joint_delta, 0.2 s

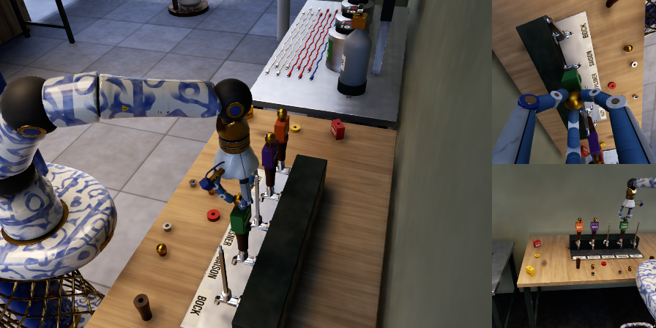R joints 18 40 51 76 -31 78 -101, 574 114 309, 0 1 -100, -68 73 1, 23, tips 0 -18 146, 15 10 146, -19 10 145. Torso joints 572. Base. Camera 816 -451 941, -28 70 -66, 94 33 -4

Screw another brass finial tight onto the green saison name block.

R500499500506500496502485t500508497i492494496m512495495 B500500500
